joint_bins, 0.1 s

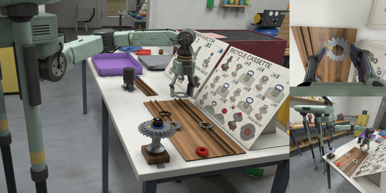R joints -23 94 83 88 -93 -97 52, 753 -201 864, 1 0 -100, 89 -46 1, 74. Torso joints 618. Base. Camera -237 -908 1322, 68 63 -37, 70 -72 5

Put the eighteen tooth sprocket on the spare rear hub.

129 129 124 138 125 125 113 141 128 128 128 128
